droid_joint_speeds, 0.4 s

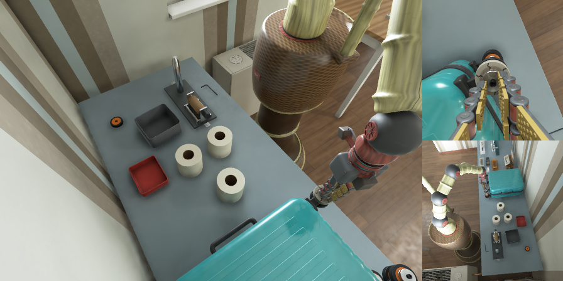R joints -68 33 24 79 0 44 -12, 280 605 218, 0 -1 -100, -98 18 0, 16. Torso joints 321. Base. Camera 652 736 828, -17 -54 -83, -95 32 -2

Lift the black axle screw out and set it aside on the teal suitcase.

[0.02, -0.02, 0.02, 0.01, 0.00, -0.02, 1.90, 1.00, 0.000, 0.000, 0.000, 0.000]
